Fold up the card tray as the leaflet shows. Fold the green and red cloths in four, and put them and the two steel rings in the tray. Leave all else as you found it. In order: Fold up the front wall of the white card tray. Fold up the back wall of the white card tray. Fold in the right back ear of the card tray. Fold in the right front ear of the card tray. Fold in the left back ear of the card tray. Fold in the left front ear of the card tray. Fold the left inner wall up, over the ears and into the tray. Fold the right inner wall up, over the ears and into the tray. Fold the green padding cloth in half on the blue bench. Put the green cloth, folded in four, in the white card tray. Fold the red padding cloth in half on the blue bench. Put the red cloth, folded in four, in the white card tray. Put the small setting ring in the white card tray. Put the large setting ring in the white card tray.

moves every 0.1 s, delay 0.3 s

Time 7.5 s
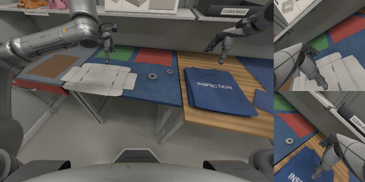C550 R598560362500600500501500600104t509490633i525612635m507613635r489613631e648535270 L463565370500600500499500400104t509510633i525388635m506387635r489387631e381542318 E500550

B509571480
B510569481
B509567481
B508563482
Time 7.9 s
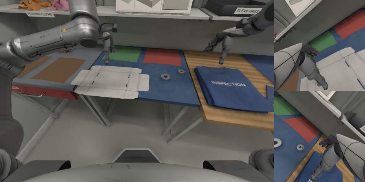C550 R599560362500600500501500600104t509490633i525612635m507613635r489613631e648535270 L463565370500600500499500400104t509510633i525388635m506387635r489387631e382542318 E500550

B508558484
B507554485
B506547486
B505540488
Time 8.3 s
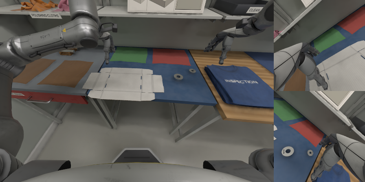C550 R599560362500600500501500600104t509490633i525612635m507613635r489613631e645535269 L463565370500600500499500400104t509510633i525388635m506387635r489387631e379542319 E500550

B504533491
B503525493
B502517496
B501508498
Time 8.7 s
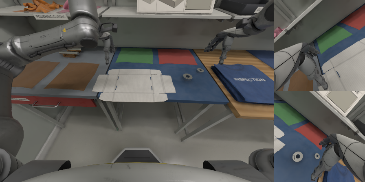C550 R599560362500600500501500600104t509490633i525612635m507613635r489613631e649535269 L464565370500600500499500400104t509510633i525388635m506387635r489387631e382542318 E500550

hold
hold
hold
hold
